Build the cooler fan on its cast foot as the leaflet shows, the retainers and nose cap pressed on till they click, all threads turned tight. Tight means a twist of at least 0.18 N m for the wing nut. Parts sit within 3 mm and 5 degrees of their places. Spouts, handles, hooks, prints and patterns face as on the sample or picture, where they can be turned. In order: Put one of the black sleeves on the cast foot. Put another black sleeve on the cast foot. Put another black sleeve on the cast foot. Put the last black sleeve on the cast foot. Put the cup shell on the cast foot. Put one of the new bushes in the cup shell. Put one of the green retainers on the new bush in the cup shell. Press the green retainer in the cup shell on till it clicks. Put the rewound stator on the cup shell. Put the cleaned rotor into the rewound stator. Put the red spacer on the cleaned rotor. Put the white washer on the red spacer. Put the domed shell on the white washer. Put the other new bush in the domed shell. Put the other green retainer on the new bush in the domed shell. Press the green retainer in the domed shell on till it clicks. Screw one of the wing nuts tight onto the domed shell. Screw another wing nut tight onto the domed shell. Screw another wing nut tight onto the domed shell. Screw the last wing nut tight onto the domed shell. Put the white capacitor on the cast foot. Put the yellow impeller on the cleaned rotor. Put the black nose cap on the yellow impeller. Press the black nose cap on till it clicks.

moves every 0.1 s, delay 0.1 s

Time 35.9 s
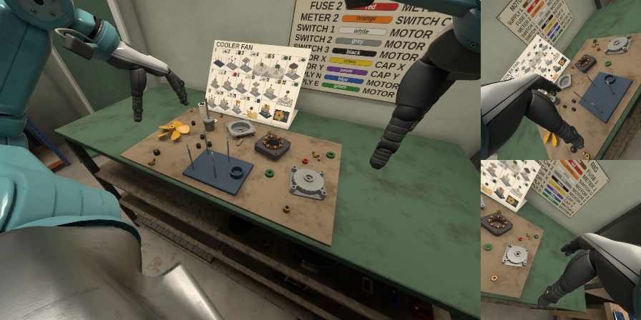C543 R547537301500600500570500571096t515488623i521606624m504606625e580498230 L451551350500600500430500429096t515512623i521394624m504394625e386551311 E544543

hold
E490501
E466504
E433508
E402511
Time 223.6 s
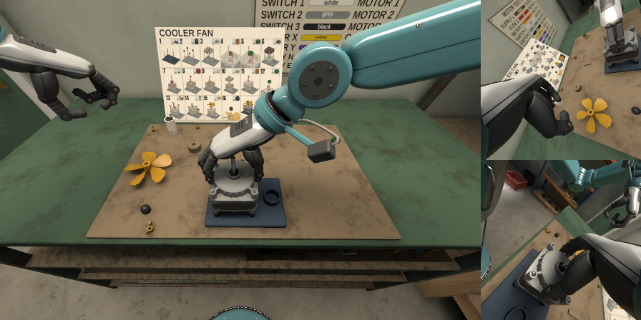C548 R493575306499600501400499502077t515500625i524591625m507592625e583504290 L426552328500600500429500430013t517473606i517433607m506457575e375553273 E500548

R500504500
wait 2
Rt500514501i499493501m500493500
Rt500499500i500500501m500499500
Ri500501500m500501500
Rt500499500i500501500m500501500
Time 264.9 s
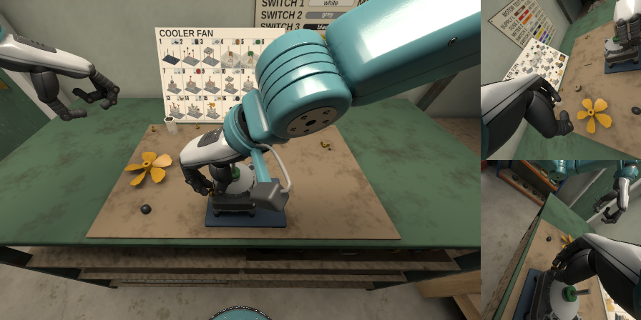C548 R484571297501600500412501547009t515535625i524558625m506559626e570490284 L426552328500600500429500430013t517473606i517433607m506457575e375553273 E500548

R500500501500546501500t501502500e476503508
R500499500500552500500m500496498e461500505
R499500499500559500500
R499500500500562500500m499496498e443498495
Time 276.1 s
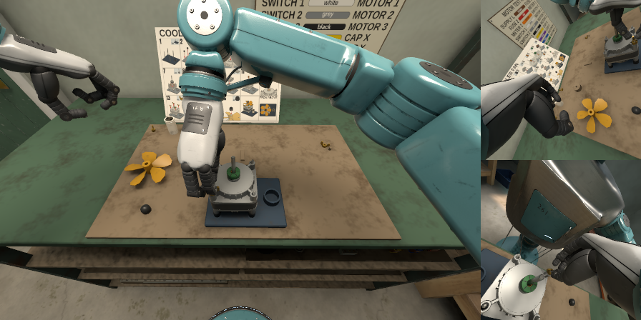C548 R483566297499600499499499400007t515536624i524558625m507558625e545530304 L426552328500600500429500430013t517473606i517433607m506457575e375553273 E500548

hold
R501500501
hold
R500501500
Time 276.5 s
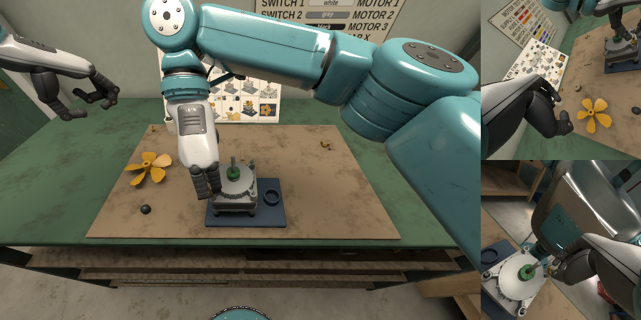C548 R483566297500600499514499401007t515536624i524558625m507558625e543529303 L426552328500600500429500430013t517473606i517433607m506457575e375553273 E500548

R500508500501498500500e498497500
R500516500e502495499
R500513500500519500500
R501506500500545500500
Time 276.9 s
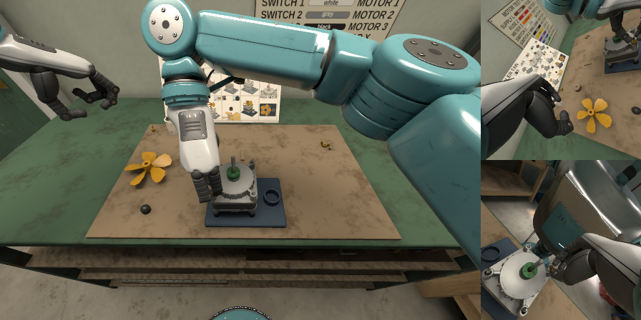C548 R483570297500600500513500401007t515536624i524558625m507558625e545528303 L426552328500600500429500430013t517473606i517433607m506457575e375553273 E500548

R501501501500559500500
R501500501500563500500t501500500e559489497
R500500500500564500500
R501500500500563501500m499498500e551471484
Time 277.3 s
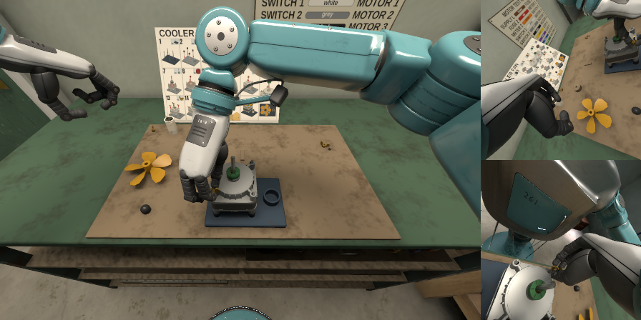C548 R484571297501600501436501423009t515535624i524558625m507560625e568524302 L426552328500600500429500430013t517473606i517433607m506457575e375553273 E500548

R501500500500558501500m499497500
R500499500500552501500t501501500e520451475
R500499500500547501500m500496499e504441469
R500500501500541501500
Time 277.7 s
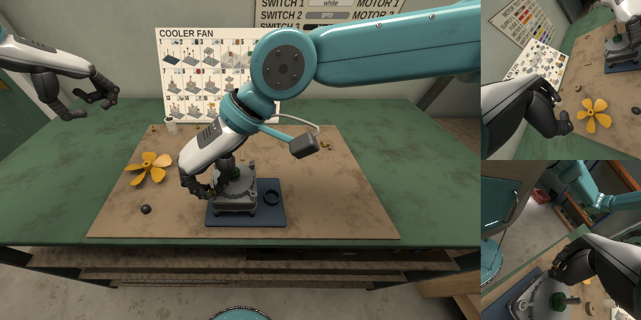C548 R484571297501600501400501492009t515535624i524558625m506559626e577505293 L426552328500600500429500430013t517473606i517433607m506457575e375553273 E500548

R500500500500535501500e478441462
R500500500500532501500m500497499
R501500500500532500500t500502500e468457463
R501500500499534500500e478480480
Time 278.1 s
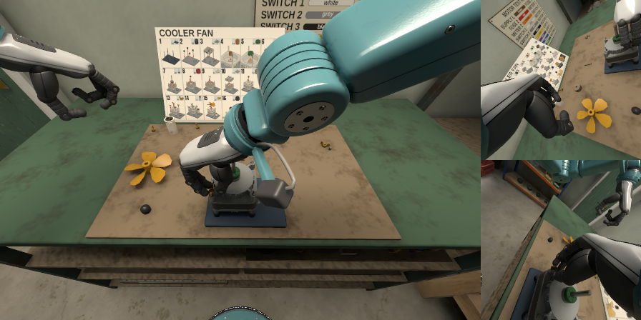C548 R484571297500600501409500540009t515535625i524558625m507558626e566483277 L426552328500600500429500430013t517473606i517433607m506457575e375553273 E500548

R500500500499535500500m499497498e487498499
R500500500500535501500m499496498e489507509
R500500500500542500500e482513517
R500500500500553500500e469520523
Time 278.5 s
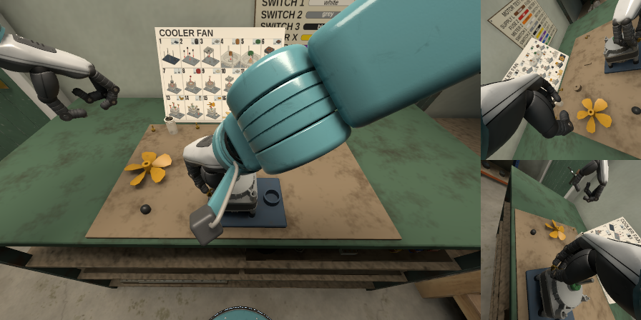C548 R484571297500600500439500579008t515535625i524558625m506558625e560484279 L426552328500600500429500430013t517473606i517433607m506457575e375553273 E500548

R500500501500561500500t499502499e458525524
R500500500501562500500m500497498e454532525
R500494499501528500500t500503499
R501486499500480500500
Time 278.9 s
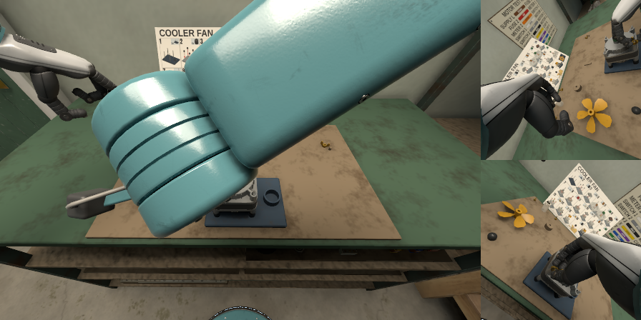C548 R483571297500600500515500599008t514535625i524558625m506558625e546495288 L426553328500600500429500430013t517473606i517433607m506457575e375553273 E500548

R502485500500449500500
R502493500500439500500t501500500m501499500
R501499501500441500500t500499500m501502501
R501500501500445500500e548531509
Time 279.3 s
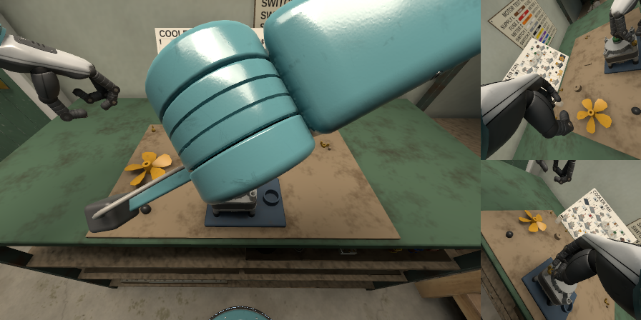C548 R483566297500600499448501586005t515537624i524558625m506556624e569503294 L426553328500600500429500430013t517473606i517433607m506457575e375553273 E500548

R501500501501448500500m500502501
R500500501501450500500
R500500501500451500500
R500500501500451500500
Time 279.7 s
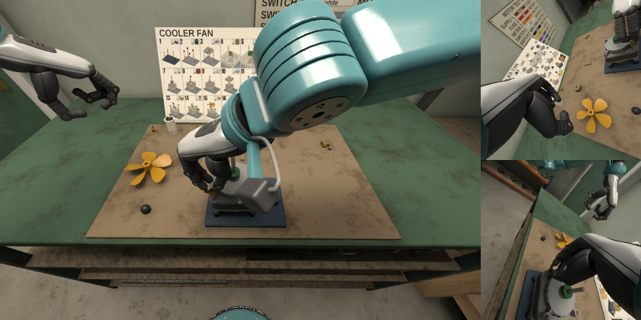C548 R484566297501600500404500529007t515536624i524558625m507558625e580516297 L426552328500600500429500430013t517473606i517433607m506457575e375553273 E500548

R500500501500451500500
R500501500500449500500
R500501500500444500500e467529514
R499500500500439500500
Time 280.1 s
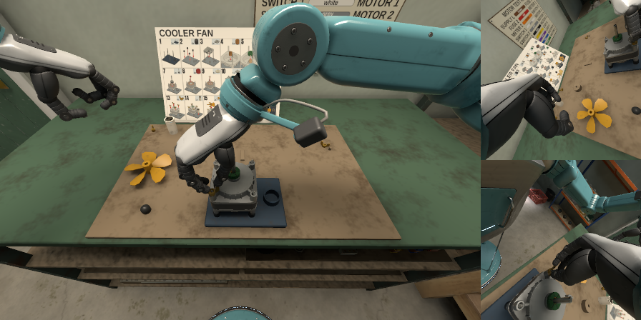C548 R484566297500600500409500460007t515536624i524558625m507558625e572531303 L426552328500600500429500430013t517473606i517433607m506457575e375553273 E500548

R499500500500437500500
R499500500500437500500e441506503
R500500500501438500500e443490497
R500500500501445500500e452476492
